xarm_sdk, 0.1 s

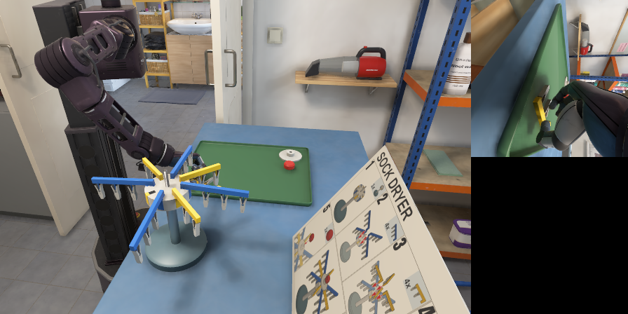R 291 -433 18, 51 -46 -73, 69 72 4, 12, tips 14 22 90, 15 57 92, 6 36 62, -8 34 55, -18 33 50. Base. Camera 291 -1194 556, 12 85 -52, 99 -14 -1
arm.set_servo_cartesian([290.9, -432.5, 18.4, 177.2, 43.0, 134.1])
arm.set_gripper_position(130)
arm.move_thumb(14.3, 21.6, 90.4)
arm.move_index(14.7, 56.8, 92.1)
arm.move_middle(5.5, 36.2, 62.1)
arm.move_ring(-8.2, 33.8, 55.3)
arm.move_little(-18.0, 32.6, 49.9)
base.move(0.0, 0.0, 0.0)

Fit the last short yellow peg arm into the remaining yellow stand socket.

arm.set_servo_cartesian([291.6, -432.5, 5.7, 177.1, 43.0, 134.6])
arm.move_thumb(14.4, 21.4, 90.8)
arm.move_middle(5.5, 35.5, 61.7)
arm.move_ring(-8.3, 33.2, 54.6)
arm.move_little(-17.8, 32.9, 50.5)
base.move(0.0, 0.1, 0.0)
